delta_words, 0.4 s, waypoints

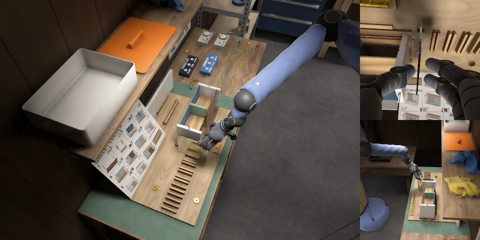R 111 1123 735, -44 88 16, -38 -2 -93, 15, tips 0 -20 177, 15 18 178, -15 18 178. Base. Camera 1332, -1 79 61, 100 1 0

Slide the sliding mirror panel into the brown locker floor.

R left 16 down 27 away 5 tipaway 0 open 1t500500500i500500500m500500500 B500500500
